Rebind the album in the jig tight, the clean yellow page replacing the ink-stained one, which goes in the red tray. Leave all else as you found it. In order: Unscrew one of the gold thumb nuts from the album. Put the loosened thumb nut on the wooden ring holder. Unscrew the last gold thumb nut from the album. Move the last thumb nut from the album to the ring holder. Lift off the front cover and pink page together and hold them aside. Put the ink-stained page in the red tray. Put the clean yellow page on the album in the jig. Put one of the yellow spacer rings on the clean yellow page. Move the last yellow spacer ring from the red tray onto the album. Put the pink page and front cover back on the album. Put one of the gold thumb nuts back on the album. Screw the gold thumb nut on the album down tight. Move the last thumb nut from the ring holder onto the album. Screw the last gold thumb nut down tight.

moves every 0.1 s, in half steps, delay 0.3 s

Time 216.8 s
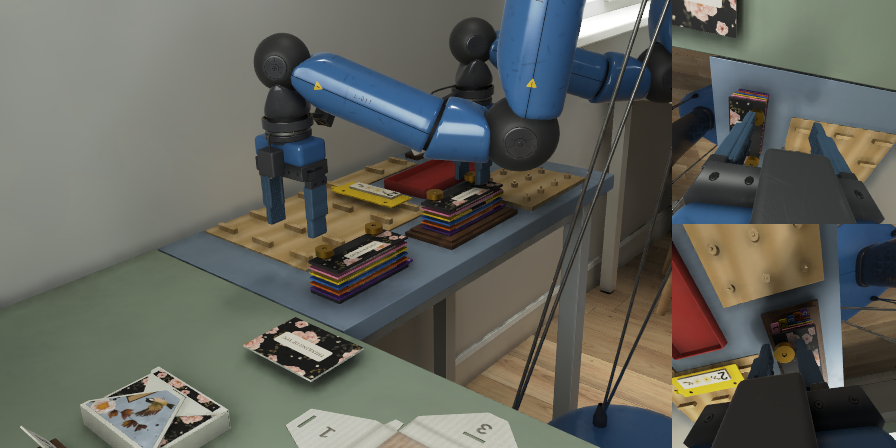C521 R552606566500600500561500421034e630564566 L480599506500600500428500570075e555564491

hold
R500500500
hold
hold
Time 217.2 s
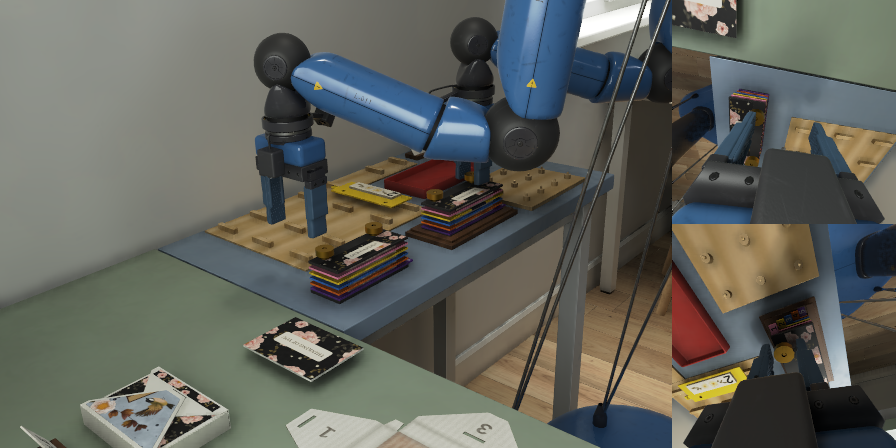C521 R552606566500600500560500420030e631564566 L480599506500600500428500570075e555564491

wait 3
R500500500500454500500
R500500500500406500500
R500500500500392500500
R500500500500392500500
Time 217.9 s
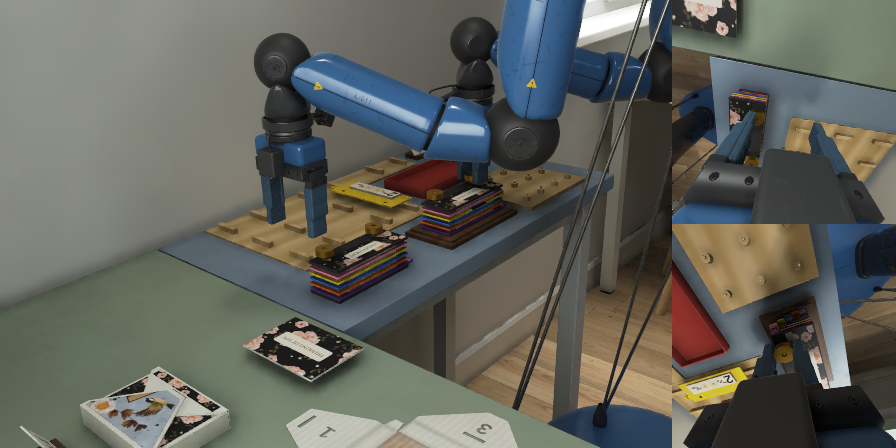C521 R552606566500600500564500423026e630564566 L480599506500600500428500570075e555564491

R500500500500392500500
R500500500500390500500
R500500500500390500500
R500500500500392500500
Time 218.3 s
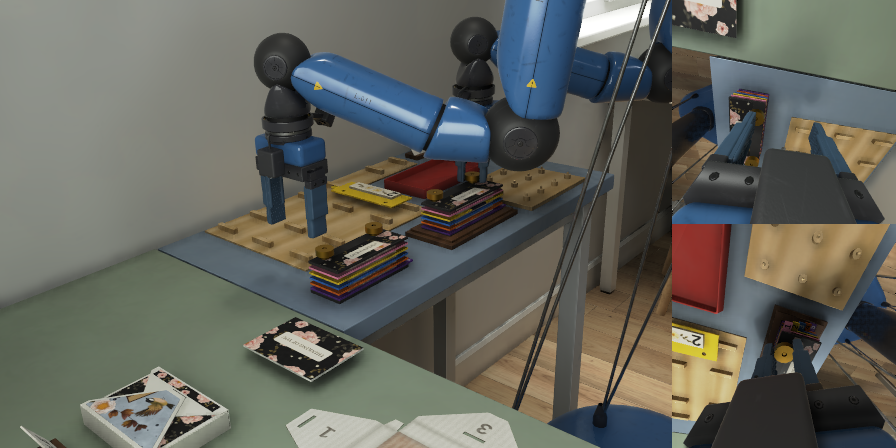C521 R552606566500600500600500494026e631564566 L480599506500600500428500570075e555564491

R500500500500392500500
R500500500500390500500
R500500500500390500500
R500500500500390500500
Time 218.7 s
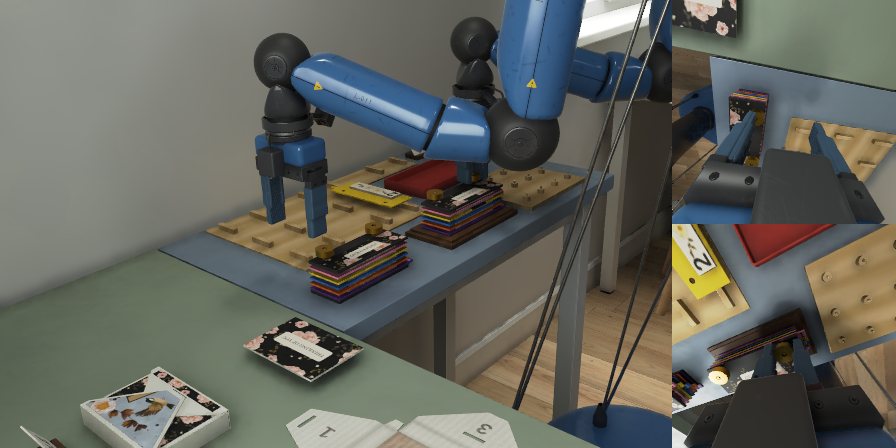C521 R552606566500600500571500570026e631564566 L480599506500600500428500570075e555564491

R500500500500392500500
R500500500500392500500
R500500500500390500500
R500500500500390500500
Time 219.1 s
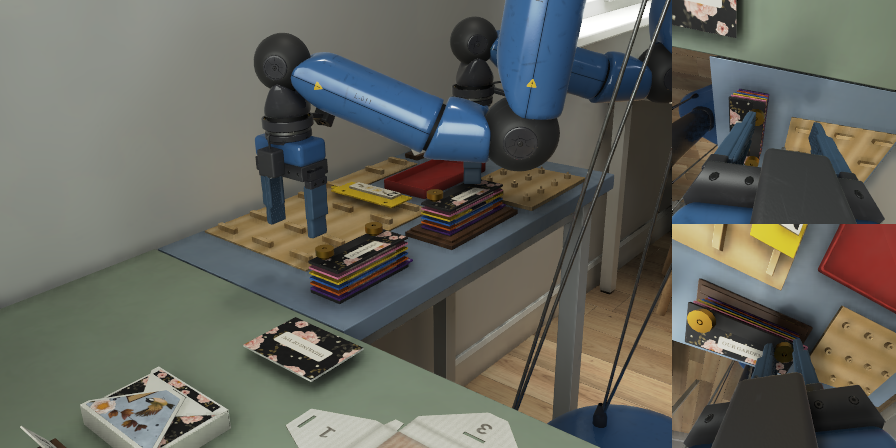C521 R552606566500600500495500600026e630564566 L480599506500600500428500570075e555564491

R500500500500392500500
R500500500500392500500
R500500500500390500500
R500500500500390500500
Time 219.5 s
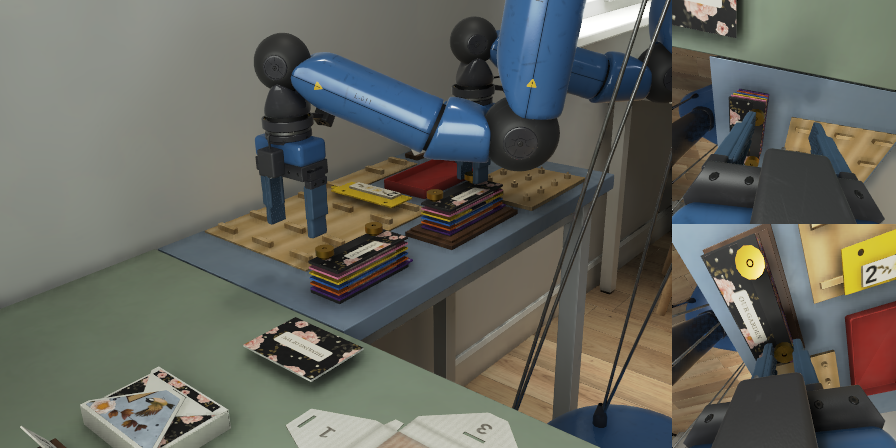C521 R552606566500600500423500564026e630564566 L480599506500600500428500570075e555564491

R500500500500390500500
R500500500500392500500
R500500500500392500500
R500500500500390500500
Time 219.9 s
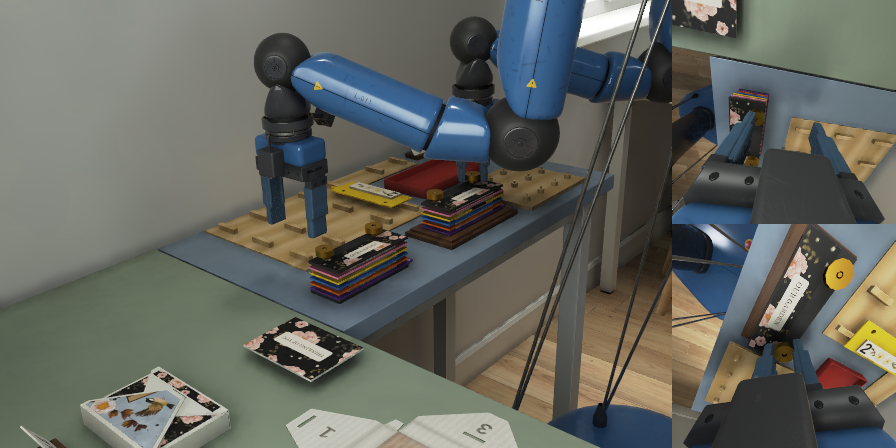C521 R552606566500600500401500485026e630564566 L480599506500600500428500570075e555564491

R500500500500390500500
R500500500500398500510
R500500500500438500508
R500500500500480500500
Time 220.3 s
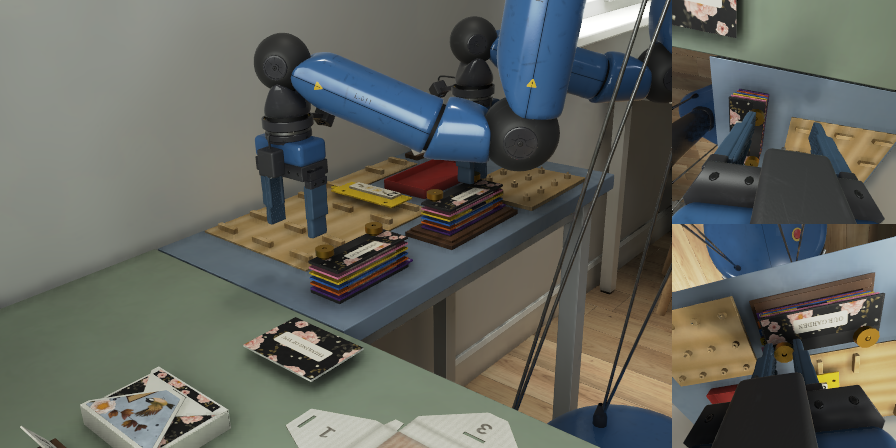C521 R552606566500600500445500417026e630564566 L480599506500600500428500570075e555564491

R500500500500496500500
hold
hold
hold
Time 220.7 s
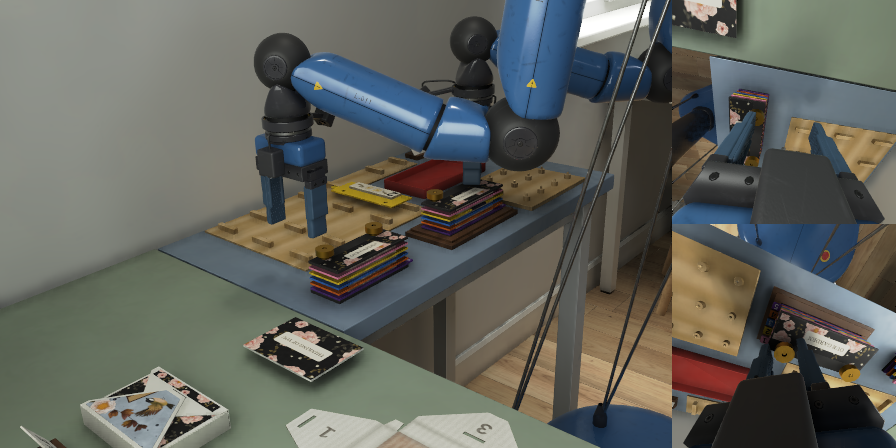C521 R552606566500600500480500402034e630564566 L480599506500600500428500570075e555564491

hold
R500500500500548500500
R500500500500594500500
R500500500500608500500
R500500500500608500500
R500500500500608500500
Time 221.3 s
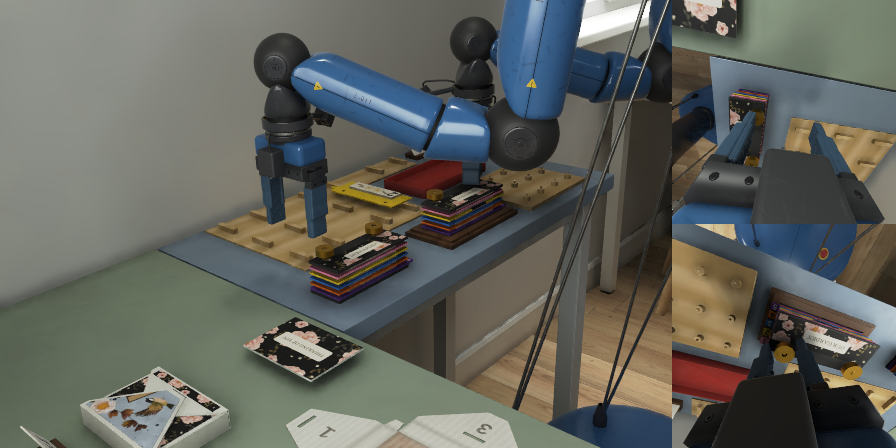C521 R552606566500600500456500410034e630564566 L480599506500600500428500570075e555564491

R500498500500608500500
R500498500500610500500
R500500500500610500500
R500500500500608500500
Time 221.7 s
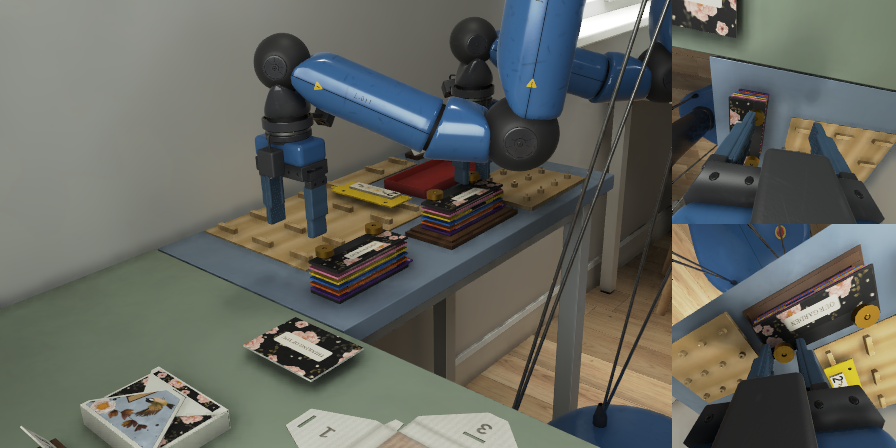C521 R552606566500600500404500471034e630564566 L480599506500600500428500570075e555564491

R502500499500608500500
R502500499500608500500
R500500500500610500500
R500500500500610500500
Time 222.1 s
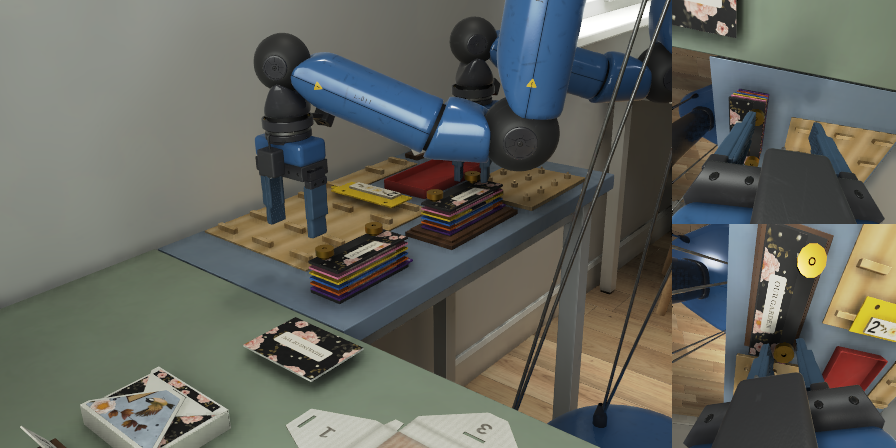C521 R552606566500600500415500552034e630564566 L480599506500600500428500570075e555564491

R500498500500608500500
R500498500500608500500
R500500500500610500500
R500500500500608500500
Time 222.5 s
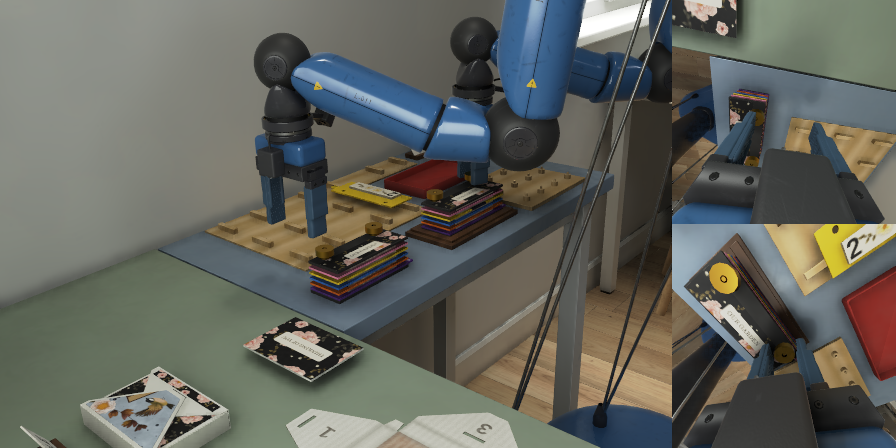C521 R552606566500600500482500598034e630564566 L480599506500600500428500570075e555564491

R500500500500608500500
R500500500500608500500
R500500500500610500500
R500500500498610501500
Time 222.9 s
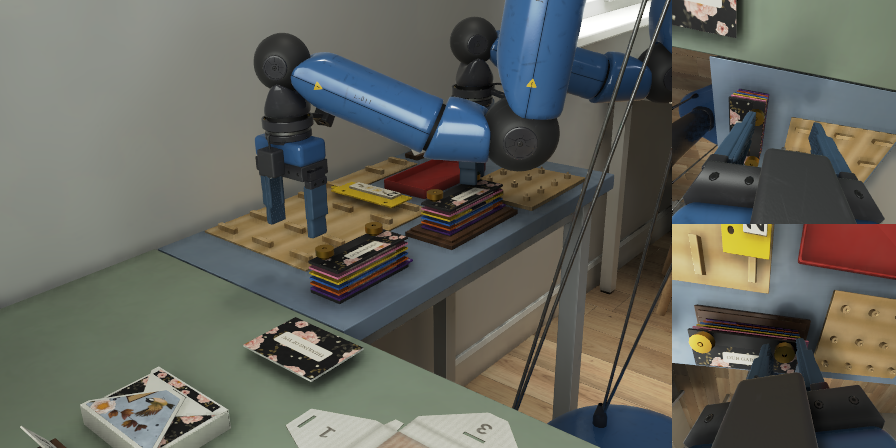C521 R552606566500600500560500580034e630564566 L480599506500600500428500570075e555564491

R502498499498608501500
R502498499500608500500
R500500500500602500500
R500500500500562500500
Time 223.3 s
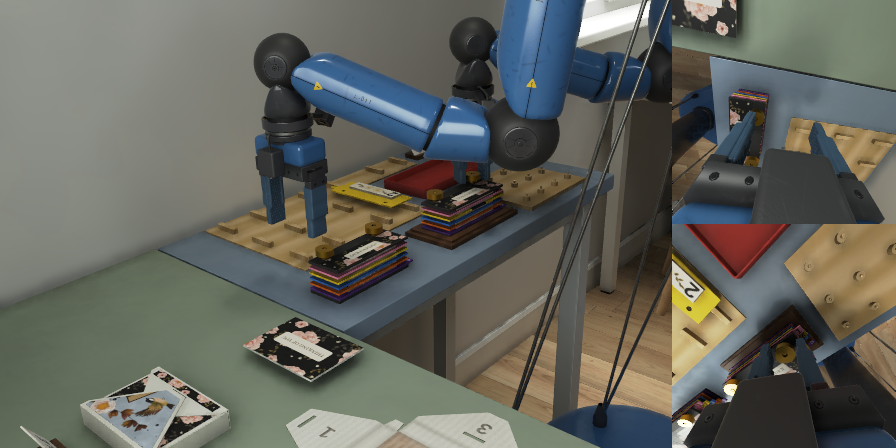C521 R552606566500600500600500508034e630564566 L480599506500600500428500570075e555564491

R500500500500520500500
hold
R500500500500500500466
hold
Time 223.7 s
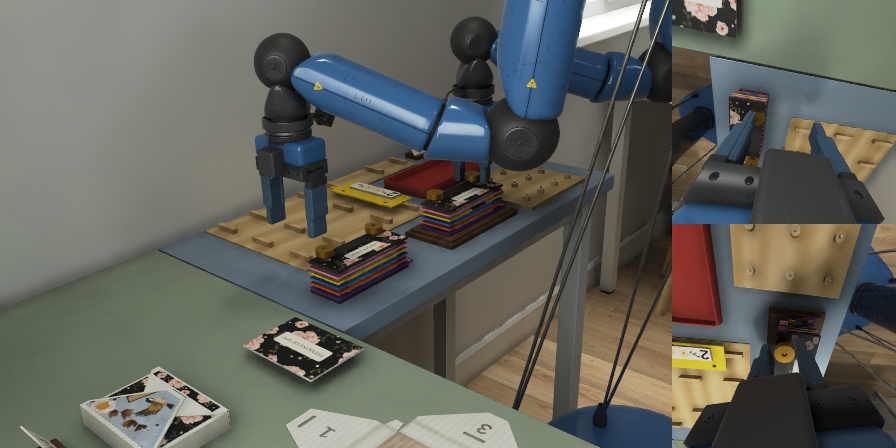C521 R552606566500600500587500451034e630564566 L480599506500600500428500570075e555564491

hold
hold
hold
hold
hold
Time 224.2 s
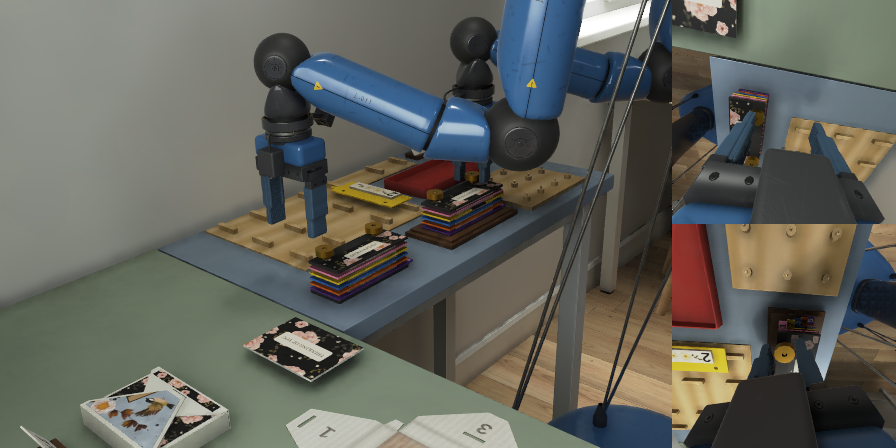C521 R552606566500600500587500451025e630564566 L480599506500600500428500570075e555564491

hold
R500498500500454500500
R500498500500408500500
R500498500500392500500
R500498500500390500500
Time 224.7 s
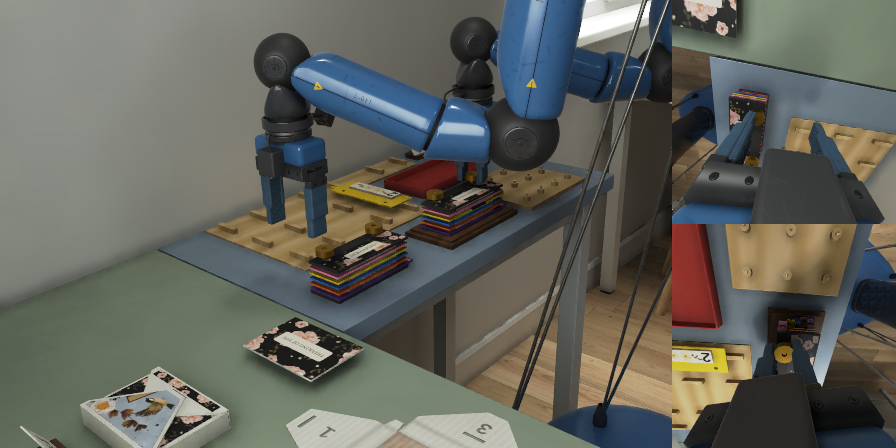C521 R552606566500600500593500464024e630564566 L480599506500600500428500570075e555564491

R500498500500390500500
R502498499500392500500
R500498500500392500500
R500498500500390500500
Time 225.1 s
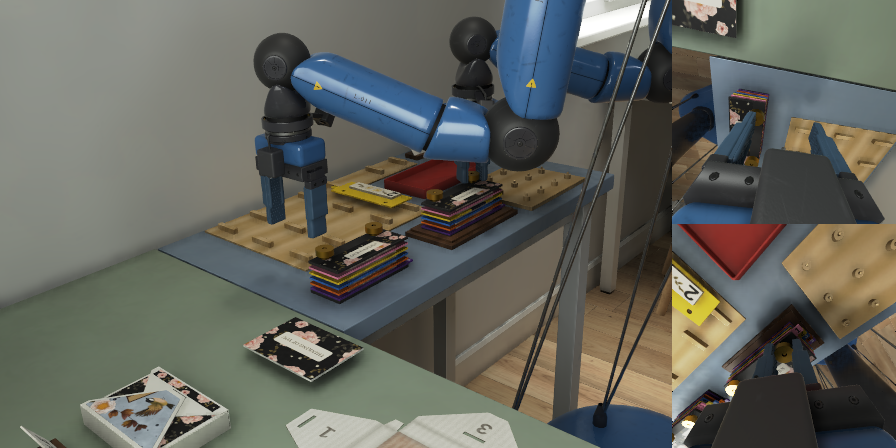C521 R552606566500600500589500545024e630564566 L480599506500600500428500570075e555564491

R500498500500390500500
R500500500500392500500
R500500500500392500500
R502498499500390500500
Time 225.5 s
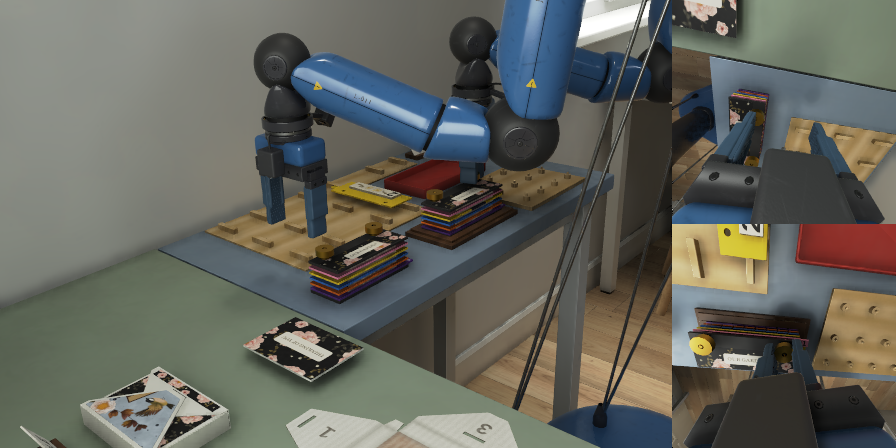C521 R552606566500600500526500596024e630564566 L480599506500600500428500570075e555564491

R502498499500390500500
R500498500500390500500
R500498500500392500500
R500498500500392500500
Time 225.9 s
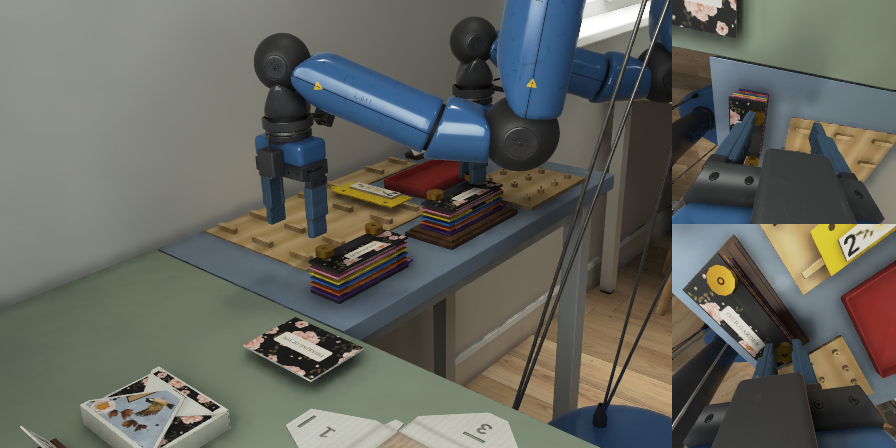C521 R552606566500600500446500584024e630564566 L480599506500600500428500570075e555564491

R500498500500390500500
R500500500500390500500
R500500500500392500500
R502498499500392500500
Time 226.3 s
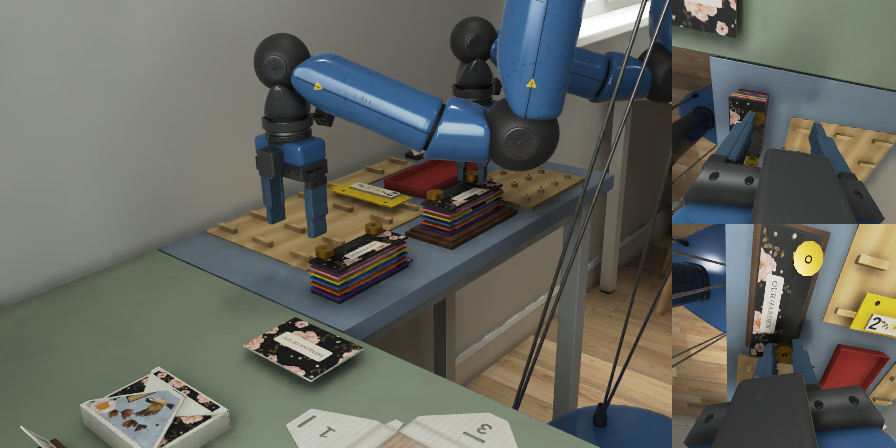C521 R552605566500600500401500516024e630564566 L480599506500600500428500570075e555564491

R502498499500390500500
R500498500500390500500
R500498500500392500500
R500498500500398500510
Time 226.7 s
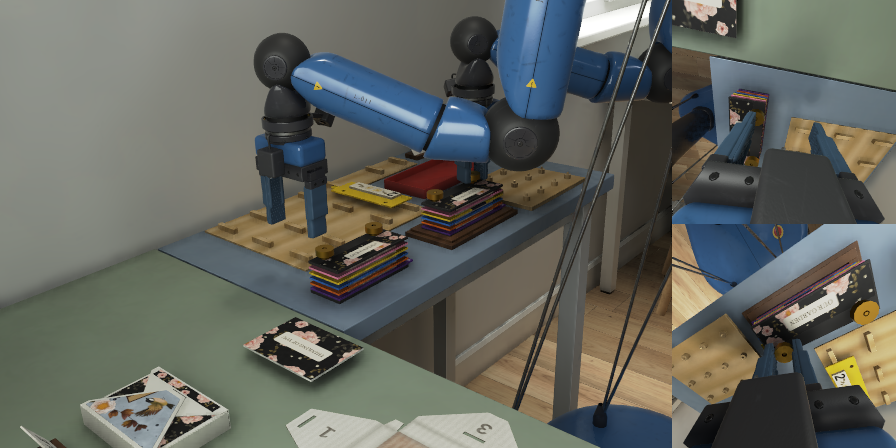C521 R552605566500600500422500438024e631564566 L480599506500600500428500570075e555564491

R500498500500436500500
hold
hold
hold
